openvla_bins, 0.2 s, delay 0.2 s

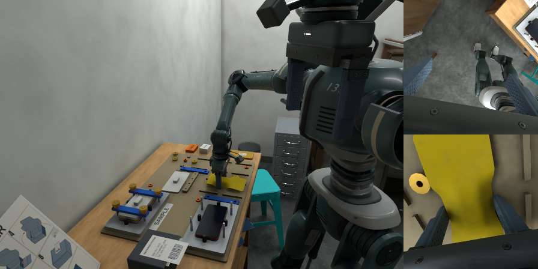R 85 198 1142, 6 89 46, -34 45 -83, 66. L 159 -29 378, 3 92 39, -18 -37 91, 110. Base. Camera 649, -3 -92 -39

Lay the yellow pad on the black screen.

127 112 118 128 125 127 153 128 128 128 128 128 128 255 128 128 128
